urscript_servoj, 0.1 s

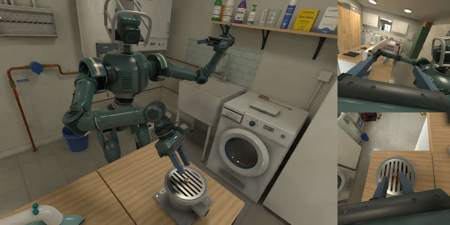R joints 74 33 -57 79 -123 75 22, 668 -184 162, 59 17 -79, 28 -96 0, 33. L joints 70 53 -9 92 -42 85 -26, 389 249 499, 6 -100 -7, -100 -6 -1, 110. Torso joints 419. Base. Camera 905 -549 595, -59 65 -48, 69 72 11
servoj([1.2862, 0.5689, -0.9895, 1.3733, -2.1512, 1.3116, 0.3779]) # right
rq_move(179) # right
servoj([1.2259, 0.9264, -0.1563, 1.6002, -0.7276, 1.4880, -0.4486]) # left
rq_move(0) # left
set_torso([0.419])
set_base([0.000, 0.000, 0.0000])

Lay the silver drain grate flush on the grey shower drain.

servoj([1.3335, 0.6255, -0.9578, 1.4829, -2.1038, 1.4130, 0.4142]) # right
rq_move(88) # right
